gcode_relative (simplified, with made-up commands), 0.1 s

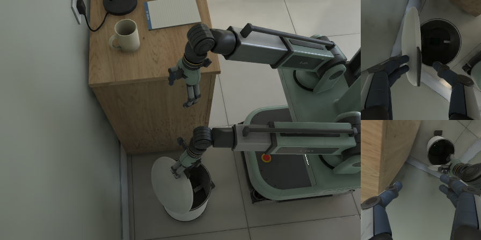R 617 -25 856, 25 6 -97, -50 86 -7, 77, tips 0 -48 146, 12 46 147, -12 47 147. L 626 151 565, 27 13 -95, -84 -45 -30, 48, tips 0 34 146, 12 -32 147, -12 -32 147. Camera 656 497 1735, -3 -43 -90, -99 11 -2

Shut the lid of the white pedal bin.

T1 G91 G1 X0.0 Y0.0 Z0.0 A0.0 B0.0 C0.0 S76.7
T2 G91 G1 X-13.5 Y-6.3 Z-13.2 A1.8 B-1.2 C1.2 S48.6
T2 M100 (index) 0.0 -1.0 -0.3
